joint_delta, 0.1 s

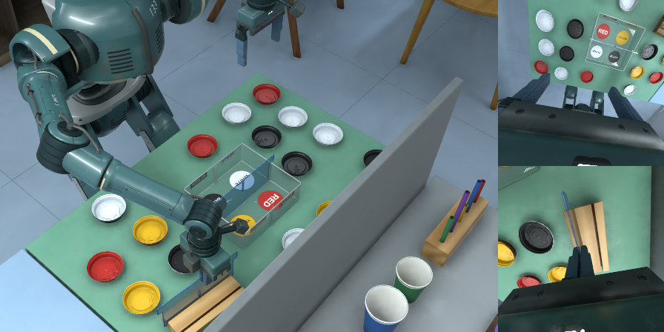R joints 102 30 -124 61 -66 71 -59, 595 -274 871, 1 0 -100, 99 -14 1, 2. L joints 136 32 -104 96 -51 98 -118, 397 127 1156, 0 0 -100, 0 -100 0, 110. Torso joints 343. Base. Camera 1116 -803 2072, -41 52 -75, 76 65 3

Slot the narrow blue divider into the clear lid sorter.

R543504504506513541499498 L500500500500500501500500 B500500500
